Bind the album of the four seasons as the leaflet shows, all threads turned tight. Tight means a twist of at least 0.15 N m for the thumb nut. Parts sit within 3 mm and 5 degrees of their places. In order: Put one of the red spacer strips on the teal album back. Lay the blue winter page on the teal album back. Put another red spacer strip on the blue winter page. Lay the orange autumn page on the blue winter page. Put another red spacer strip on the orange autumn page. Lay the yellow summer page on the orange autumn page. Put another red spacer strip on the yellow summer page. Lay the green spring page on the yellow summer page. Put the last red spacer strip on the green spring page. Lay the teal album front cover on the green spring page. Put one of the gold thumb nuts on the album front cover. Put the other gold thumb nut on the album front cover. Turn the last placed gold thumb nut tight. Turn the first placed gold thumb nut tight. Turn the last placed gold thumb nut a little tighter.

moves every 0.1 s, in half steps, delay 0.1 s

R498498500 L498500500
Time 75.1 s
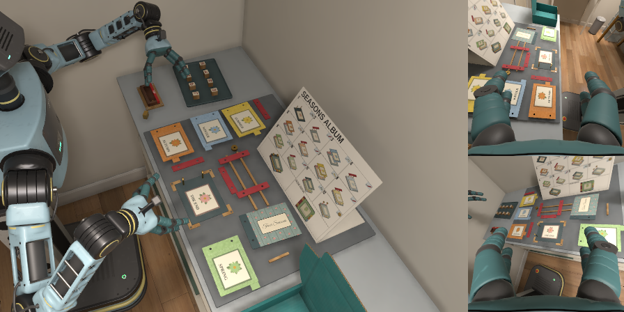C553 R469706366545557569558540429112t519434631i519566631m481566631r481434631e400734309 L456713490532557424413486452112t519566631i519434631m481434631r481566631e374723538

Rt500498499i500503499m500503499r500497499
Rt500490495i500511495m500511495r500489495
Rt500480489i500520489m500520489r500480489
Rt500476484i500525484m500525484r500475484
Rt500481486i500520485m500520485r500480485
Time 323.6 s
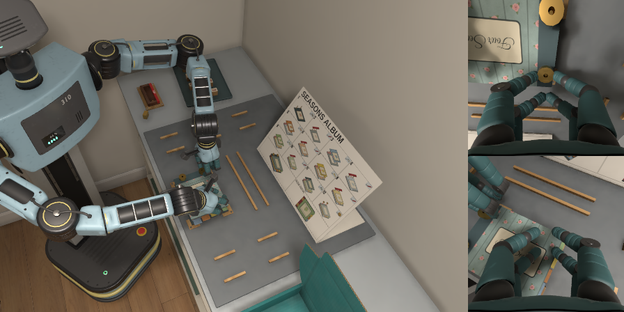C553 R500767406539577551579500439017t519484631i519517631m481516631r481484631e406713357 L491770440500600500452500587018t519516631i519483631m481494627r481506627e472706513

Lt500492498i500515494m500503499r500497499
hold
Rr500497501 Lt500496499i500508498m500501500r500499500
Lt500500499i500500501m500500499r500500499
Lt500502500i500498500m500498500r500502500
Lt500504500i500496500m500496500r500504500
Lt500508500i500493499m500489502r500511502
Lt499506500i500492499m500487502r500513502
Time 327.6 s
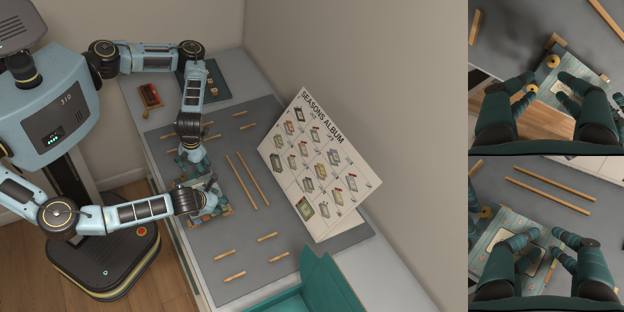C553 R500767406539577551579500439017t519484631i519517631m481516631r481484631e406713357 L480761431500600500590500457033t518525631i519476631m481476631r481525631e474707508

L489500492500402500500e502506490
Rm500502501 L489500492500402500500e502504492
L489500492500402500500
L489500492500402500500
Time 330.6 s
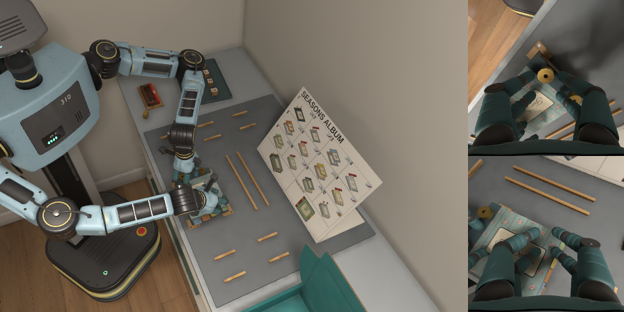C553 R500767406540577551579500439017t519484631i519517631m481516631r481484631e406713357 L475769428500600500535500594033t518525631i519476631m481476631r481525631e473714504

R498512500
Rr500496501
L500500498
hold
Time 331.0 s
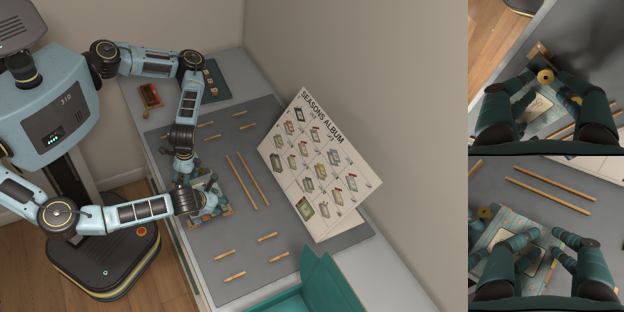C553 R500767406539577551579500439017t519484631i519517631m481516631r481484631e406713357 L475769428500600500535500594033t518525631i519476631m481476631r481525631e473714504

Lt500495500i500504500m500504500r500496500
L498498500
Lt500495500i500504500m500504500r500496500
Lt500496500i500504500m500504500r500496500
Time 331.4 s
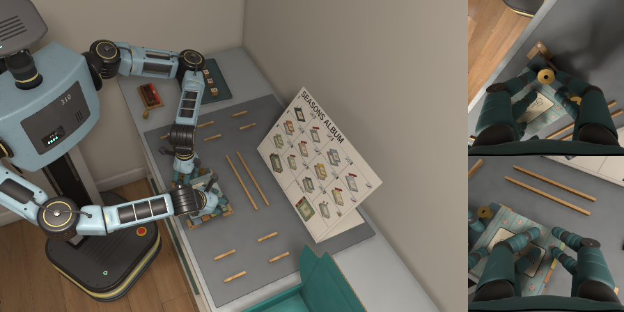C553 R500767406539577551579500439017t519484631i519517631m481516631r481484631e406713357 L475769428500600500535500594026t518521631i519479631m481478631r481522631e473714504

L498498500500504500500t500499500i500502500m500502500r500498500
L497500495500526500500t500495498i500508498m500508498r500492498
Rm500502502 L496500491500556500500t500490496i500515495m500514495r500486495e506490491
L490500488500594500500t500488495i500519493m500517493r500483493
L485498485500622500500
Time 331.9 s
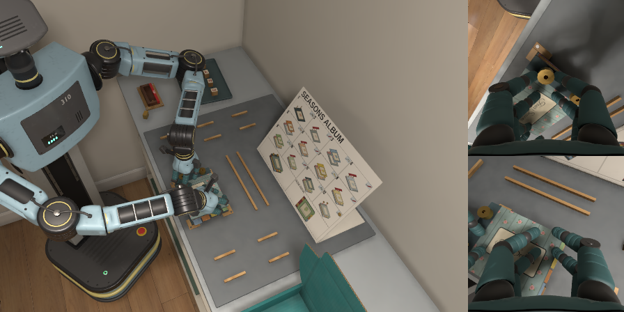C553 R500767406539577551579500439017t519484631i519517631m481516631r481484631e406713357 L474769427500600500548500588020t518518630i519481631m481486629r481514629e474714504

L480498486500640500500t500488496i500519492m500508496r500491496
L478498489500646500500i500518493m500505498r500495498
L476498495500646500500t500489497i500517494m500504499r500496499
Rm500503501 L475498501500646498500i500516494
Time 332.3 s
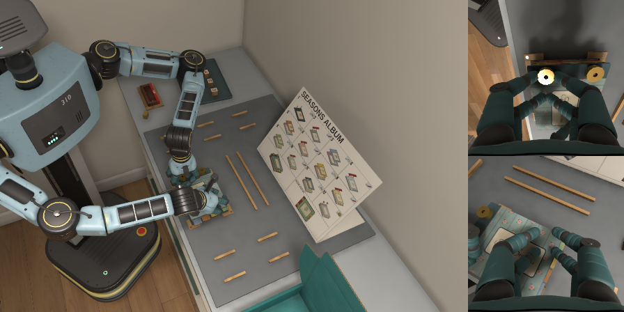C553 R500767406540577551579500439017t519484631i519517631m481515631r481483631e406713357 L472769425500600499596500529018t518517630i519482630m481494626r481506626e475712501

Rr500498502 L476498506500646498500t500490497i500515494m500502499r500498499
L478498510500646498500t500492497i500513495m500501500r500499500e503482505
Rm500504501 L481498515500646500500t500493498i500510497m500498501r500502501
Rm500503501 L486500520502646500500t500494499i500508498m500496502r500504502
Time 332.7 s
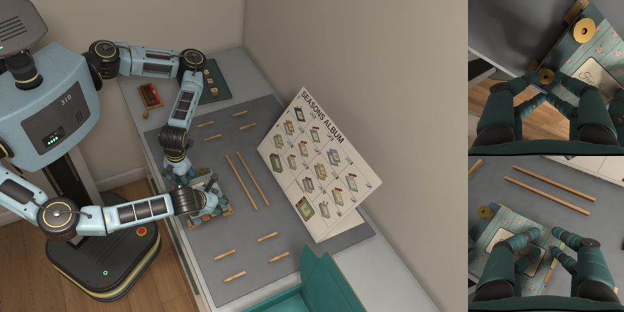C553 R500767406539577551579500439017t519484631i519517631m481516631r481484631e406713357 L468769425500600499583499444019t518517631i519482631m481493627r481507627e475711502

L490500520502646500500t500495499i500507498m500496502r500504502
L493500523500646500500t500496499i500506498m500496502r500504502
L500500522500646500500t500497499i500504499m500495502r500505502
L504498523500648500500i500503499m500495501r500505501
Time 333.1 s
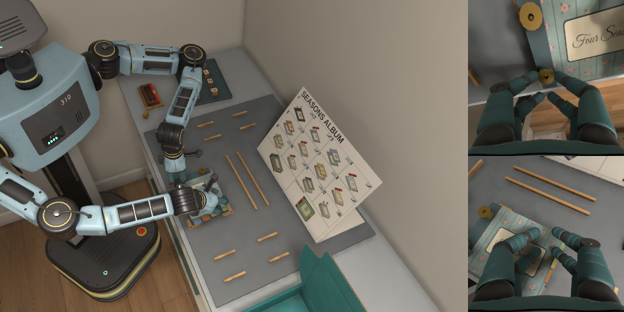C553 R500767406539577551579500439017t519484631i519517631m481516631r481484631e406713357 L466769429500600500509500400020t519518631i519482631m481490629r481510629e475708504

Rr500496501 L510498520500648500500t500498499i500502499
L513500517500646500500m500496501r500504501
L518500514500646500500t500497499i500504498m500499500r500501500e498486512
L520500510500646498500t500494498i500509497m500505498r500495498e500482510
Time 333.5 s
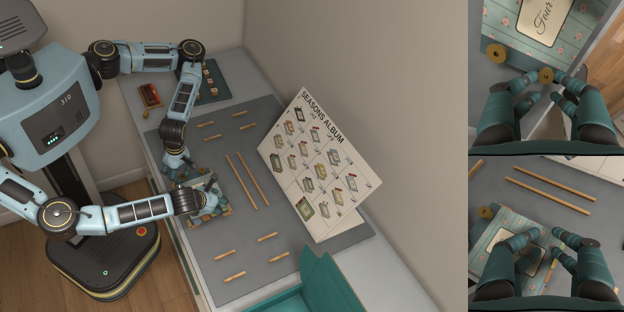C553 R500767406539577551579500439017t519484631i519517631m481516631r481484631e406713357 L467769433500600500429500430020t519518631i519482631m481485630r481515630e474706508

L522500504500646498500t500491497i500514495m500511496r500489496
L522500500500646500500t500490497i501515495m500512496r500488496
Rm500502501 L522500494500648500500m500508497r500492497
L520498490500648500500t500492498i501513496m500502500r500498500
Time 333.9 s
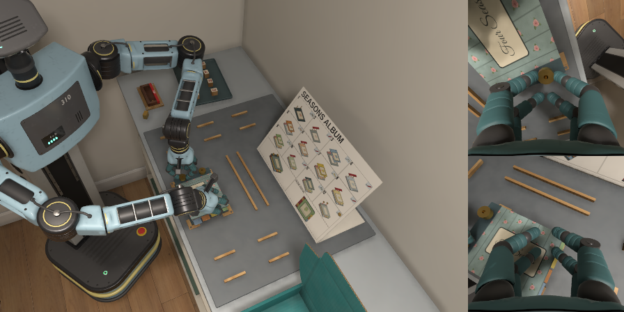C553 R500767406539577551579500439017t519484631i519517631m481516631r481484631e406713357 L471769434500600500401500511018t519517630i519483630m481492627r481508627e474704509

L517498485500648500500t500494498i501509497m500498501r500502501
L514498482500642500500t500496499i501507498m500495502r500505502
L509500484500620500500t500497499i501505498m500494502r500506502
L505500487500590500500t499498500i501504499m500494502r500506502e505494485
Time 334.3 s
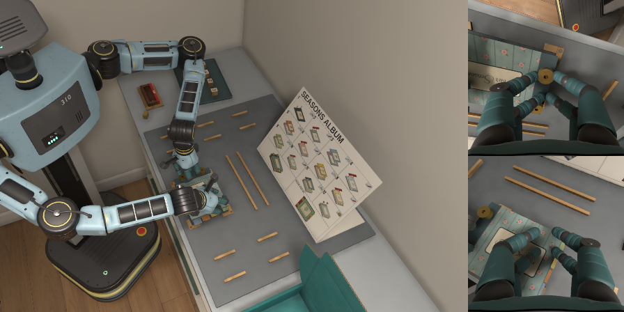C553 R500767406539577551579500439017t519484631i519517631m481516631r481484631e406713357 L474769432500600500445500584019t519517631i519482631m481492628r481508628e475704507

L502500492500552500500i501503499m500495501r500505501e504492491
Li501503499m500496501r500504501
Lt500498499i501502499r500503501
Rm500502500 Li501502500m500498501
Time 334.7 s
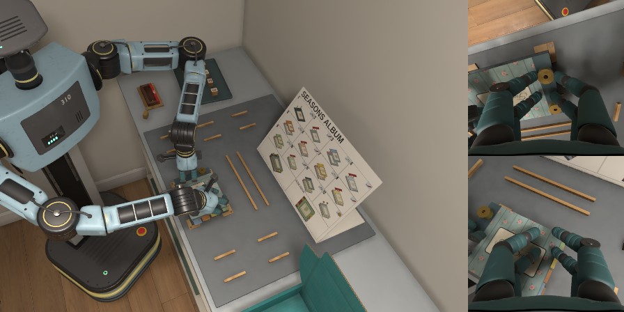C553 R500767406539577551579500439017t519484631i519517631m481516631r481484631e406713357 L475769430500600500483500599020t518517631i519481631m481486630r481514630e475702505

Li501504499m500499500
Lt500496499i501507498m500503499r500497499
Lt500498500i500504499m500502500r500498500
Rm500502501 Lt500500501i500499500m500500501r500500499
Lt500503500i500497500m500496500r500504500
Lt500505499i500495500m500494500r500506500
Lt500507499i500494500m500492500r500508501
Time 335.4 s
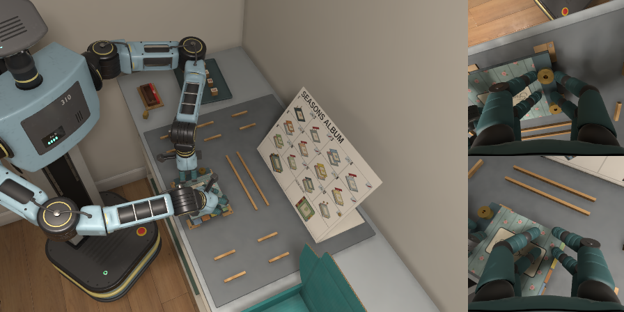C553 R500767406539577551579500439017t519484631i519517631m481516631r481484631e406713357 L475769430500600500483500599022t518518632i519480631m481485630r481515630e475702505

Rr500496502 Lt500505500i500497500r500507501
Lm500495501
hold
L498498500500486500500
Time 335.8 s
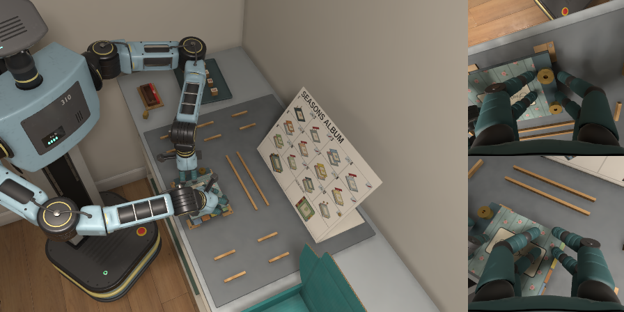C553 R500767406539577551579500439017t519484631i519517631m481516631r481484631e406713357 L475769430500600500483500599033t518525631i519476631m481478630r481523631e475702505

L497498505500460500500
Rm500501502 L494500511500426500500m500499500
L491500515500392500500r500501500
L487500516500368500500
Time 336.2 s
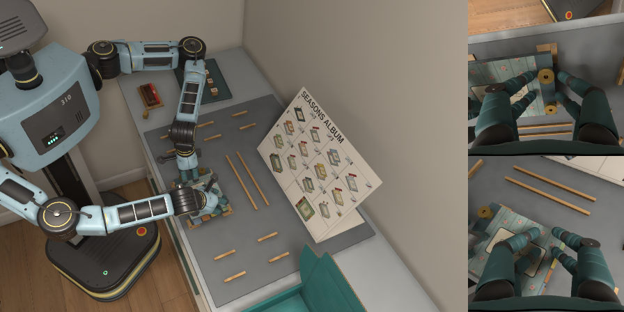C553 R500767406539577551579500439017t519484631i519517631m481516631r481484631e406713357 L475769431500600500464500593033t518525631i519476631m481476631r481524631e475703506

Rm500502501 L483500515500356500500
L478500510500354500500
Rr500496501 L476500506500354500500e497506504
Rm500502500 L477500502500354500500e500500500
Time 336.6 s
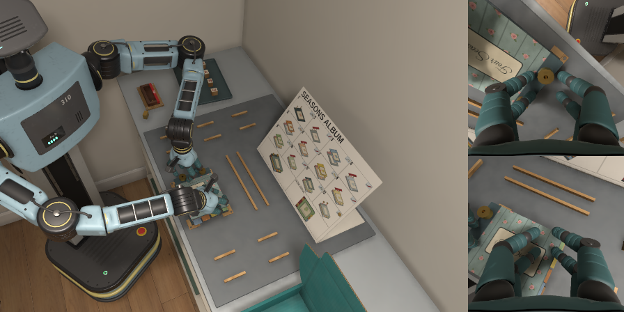C553 R500767406540577551579500439017t519484631i519517631m481516632r481484631e406713357 L472769434500600500407500537033t518525631i519476631m481476631r481524631e474704509

L476500495500354500500
L477500491500354502500
L478500486500354502500
L485500483500352502500
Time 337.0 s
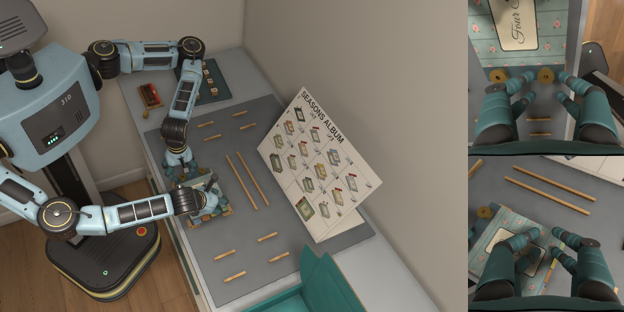C553 R500767406539577551579500439017t519484631i519517631m481516631r481484631e406713357 L468769433500600500413500452033t518525631i519476631m481475631r481525631e474705509

Rm500502501 L488500479502352500500
L493500476502354500500
L497500475500354500500
Rr500496502 L503500476500354500500e504508478
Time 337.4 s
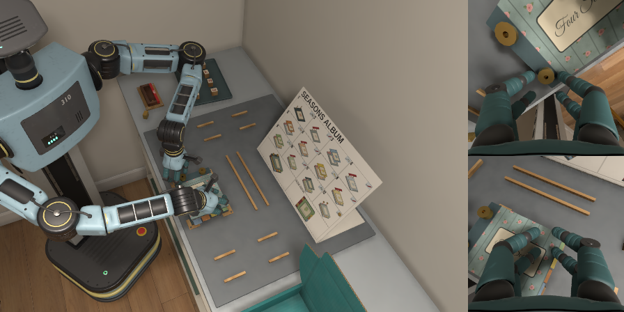C553 R500767406539577551579500439017t519484631i519517631m481516631r481484631e406713357 L466769430500600500483500402033t518525631i519476631m481475631r481525631e475708505

L506500479500354500500
L512498480500354500500
L516500483500354500500
L519500487500352500500
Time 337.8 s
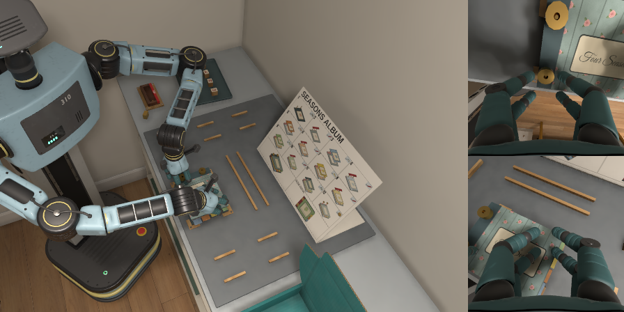C553 R500767406539577551579500439017t519484631i519517631m481516631r481484631e406713357 L467769426500600500565500424033t518525631i519476631m481475631r481525631e475710502

L522500492500352500500
L521500498500354500500
L522498502500354500500e499502504
L521500508500354500500
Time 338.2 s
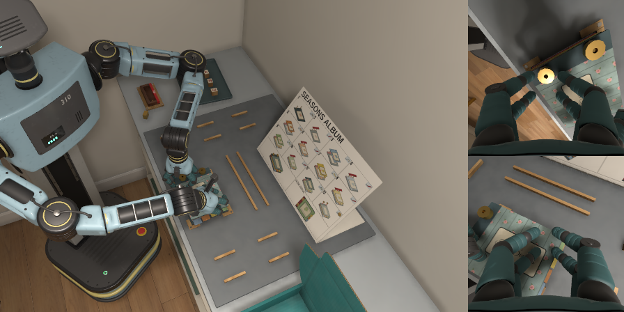C553 R500767406539577551579500439017t519484631i519517631m481516631r481484631e406713357 L470769425500600500600500503033t518525631i519476631m481475631r481525631e475712501

L518500512500354500500
L516500513500368500500
L510500512500394500500
L506500509500430500500
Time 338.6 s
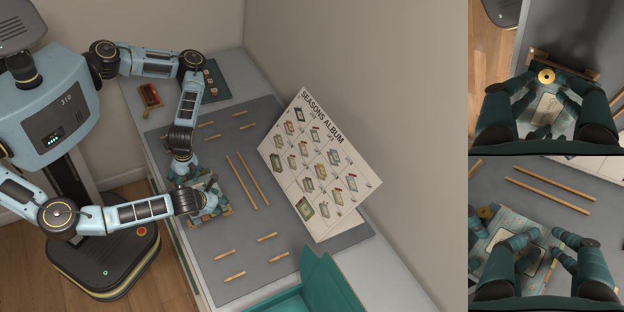C553 R500767406539577551579500439017t519484631i519517631m481516631r481484631e406713357 L474769426500600500563500578033t518525631i519476631m481475631r481525631e474713503

L501500504500464500500
hold
hold
hold
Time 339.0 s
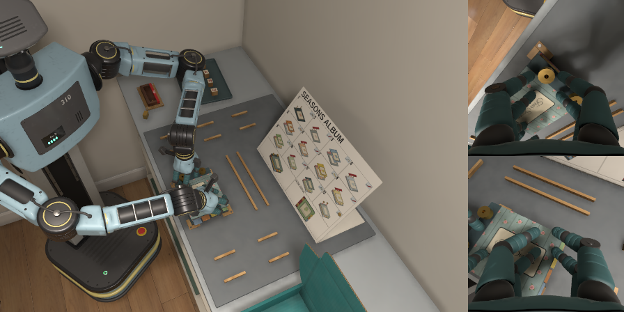C553 R500767406539577551579500439017t519484631i519517631m481516631r481484631e406713357 L475769428500600500535500594033t518525631i519476631m481475631r481525631e474713504

hold
Lt500498500i500502500m500502500r500498500
Lt500495500i500505500m500505500r500496500
Lt500495500
Lt500495500i500505500m500505500r500496500
Lt500496500m500504500r500496500
Lt500497499i500504499m500504499r500496499
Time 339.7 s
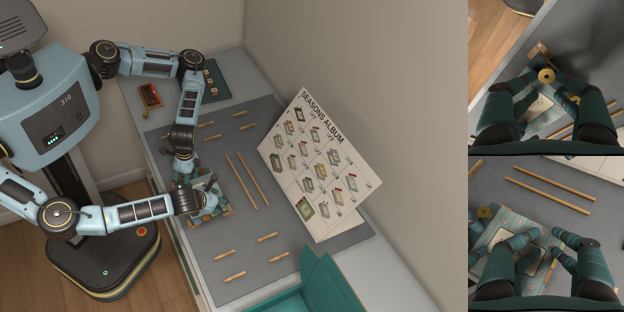C553 R500767406539577551579500439017t519484631i519517631m481516631r481484631e406713357 L475769428500600500535500594022t518519631i519481631m481481631r481520631e474713504

Lt500493498i500510497m500510497r500490497
Lt500489495i500517493m500516493r500484494
Lt500489496i500517493m500515494
L496500497500518500500t500488496
L495500493500546500500t500490497i500515495m500503499r500497499
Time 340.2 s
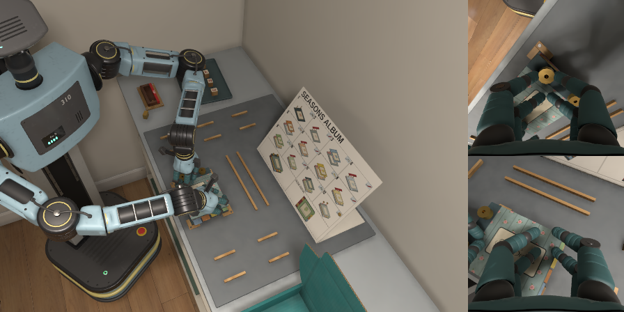C553 R500767406539577551579500439017t519484631i519517631m481516631r481484631e406713357 L475769428500600500535500594018t518518630i519483630m481494626r481507627e474713504

L490498488500584500500t500491498i500513496m500500501r500499501
L487498485500616500500t500493498i500511497m500499501r500501501
L480500486500636500500t500494498i500509497m500497501r500503501
L478500489500644500500t500495499i500506498m500495502r500505502
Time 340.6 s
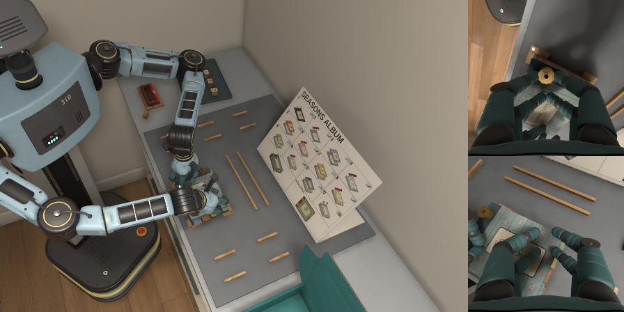C553 R500767406539577551579500439017t519484631i519517631m481516631r481484631e406713357 L474769426500600500571500571019t519518631i519483631m481493627r481508628e474713502

L477500493500646500500t500497499i500505499m500494502r500506502e506486491
L476500499500646500500i500504499m500494502r500506502
L477500504500646500500t500498499i500503499
L478500508500646500500m500497501r500503501
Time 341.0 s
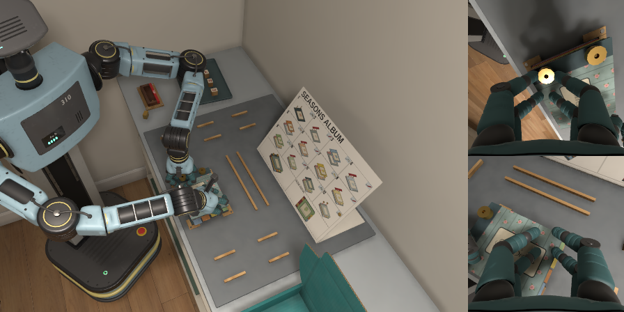C553 R500767406539577551579500439017t519484631i519517631m481516631r481484631e406713357 L470769425500600500600500491020t519518631i519482631m481488629r481513629e475711501

L481500513500646500500t500497499i500505498m500499500r500501500
L484498517500646500500t500494499i500509497m500504499r500496499
L490498520500646500500t500492498i500512496m500507497r500493497
L493500523500646500500m500507498r500493498
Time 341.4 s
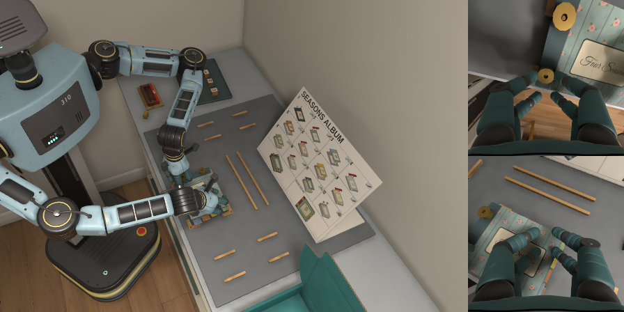C553 R500767406539577551579500439017t519484631i519517631m481516631r481484631e406713357 L466769427499600500557500418019t519518631i519482631m481486630r481515630e475710502

L498500522498646500500t500494498i500510497m500503499r500496499e498482522
L504500523498646500500t500496499i500508498m500498501r500502501e497478524
L508498520500648500500t500497499i500506498m500496502r500504501
L513500519500648498500t500498500i500505499m500495502r500505502
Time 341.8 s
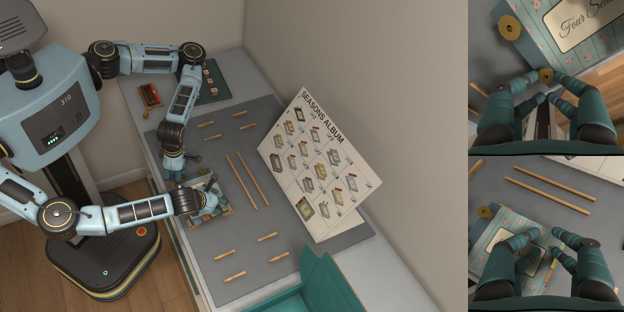C553 R500767406539577551579500439017t519484631i519517631m481516631r481484631e406713357 L466769431500600500462500408019t519517631i519482631m481491628r481510629e474706507

L517500516500646500500i500504499m500496502r500505502
L520500512500646500500t500498500m500496501
L521500506500646500500i500504499r500503501
L522500500500646500500t500498499i500503499
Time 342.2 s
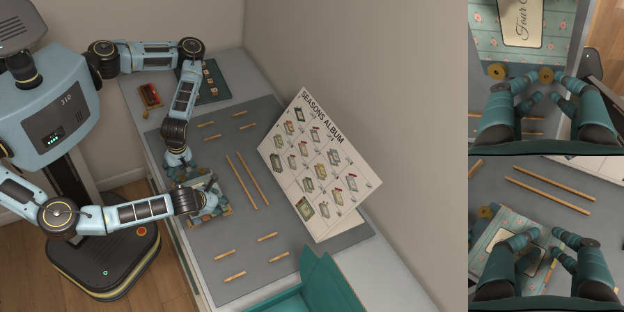C553 R500767406539577551579500439017t519484631i519517631m481516631r481484631e406713357 L468769434500600500408500461020t519518632i519482631m481487630r481514630e474705509

L524500494500648500500m500498500r500502500
L522500490500648500500e506486489
L519500487498648500500e506486489
L516498483498646498500i500504499m500501500r500499500
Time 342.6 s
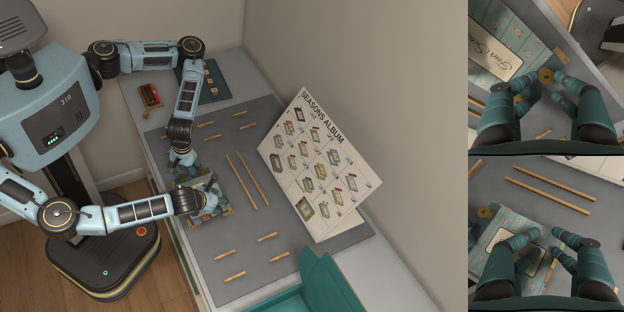C553 R500767406539577551579500439017t519484631i519517631m481516631r481484631e406713357 L472769433499600500412499547020t519518631i519482631m481484630r481517631e474704509

Rr500496501 L511498484500626498500t500495499i500507498m500504499r500496499
L507500485500600498500i500508497m500505498r500495498
L502500490500562500500i501507498m500504499r500496499
L501500494500532500500t499496499i501506498m500501500r500499500
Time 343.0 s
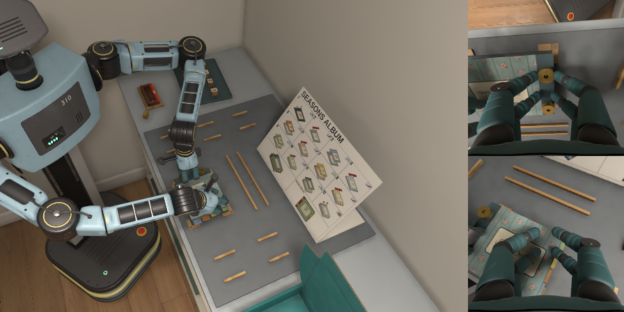C553 R500767406539577551579500439017t519484631i519517631m481516631r481484631e406714357 L475769431500600500470500595019t519518631i519482631m481487630r481514630e475703506

Lt499497499i501504499m500498501r500502501
Li501504499m500497501r500503501
Lt500498499i501503499r500503501
Li501503499m500498501
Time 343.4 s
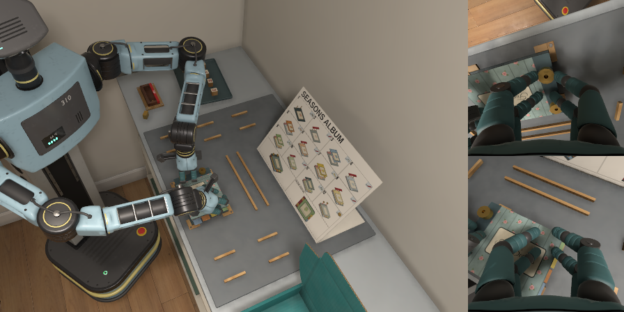C553 R500767406540577551579500439017t519484631i519517631m481516631r481484631e406714357 L475769430500600500484500599020t518518631i519482631m481487630r481514630e475703505

Li501503499r500502500
Li501502499
Lt500499500i500501500r500501500
Rr500497502 Lt500501500i500499500m500500499r500499500
Lt500503500i500497500m500498499r500502500
Lt500505500i500495500m500495500r500504500
Lt500506500i500494500m500492501r500507501
Lt500504500i500496500m500493501r500506501
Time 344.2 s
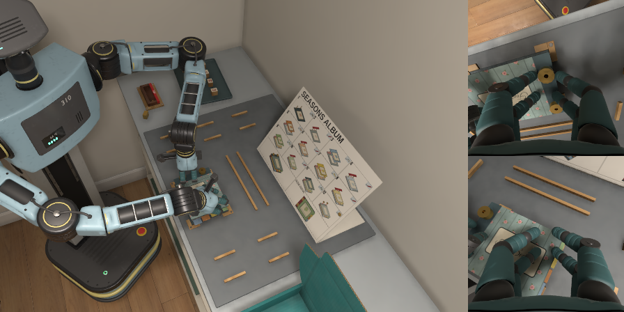C553 R500767406539577551579500439017t519484631i519517631m481516631r481484631e406714357 L475769430500600500484500599027t519522631i519478631m481483630r481518630e475703505

Lm500495501r500505501
L498498500500498500500m500497500r500503500
L497498504500478500500m500498500
L496500507500450500500
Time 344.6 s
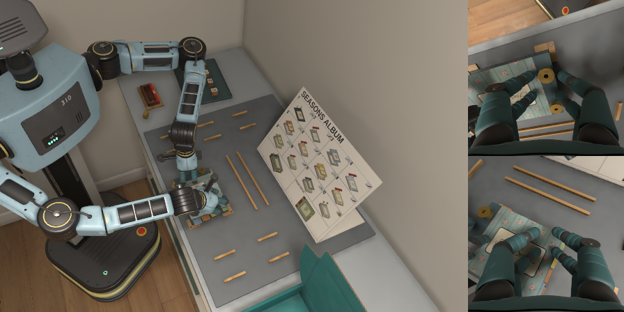C553 R500767406539577551579500439017t519484631i519517631m481516631r481484631e406714357 L475769430500600500483500599033t519525631i519475631m481477631r481524631e475703505

L493500513500414500500
L489500516500384500500
L485500515500364500500
Rr500496501 L481500515500356500500
